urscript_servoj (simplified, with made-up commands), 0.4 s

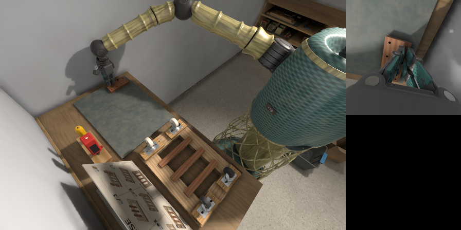R joints 108 47 44 63 -63 -68 -21, 889 -571 911, 0 0 -100, 45 -89 0, 8. Torso joints 666. Base. Camera 821 259 1652, -25 -52 -81, -94 33 8
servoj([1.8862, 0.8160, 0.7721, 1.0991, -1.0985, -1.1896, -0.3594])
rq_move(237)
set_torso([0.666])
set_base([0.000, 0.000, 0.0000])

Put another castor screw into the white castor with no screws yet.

servoj([1.9220, 0.8238, 0.7792, 1.1178, -1.1076, -1.2222, -0.3467])
rq_move(255)
set_base([0.000, 0.000, 0.0001])
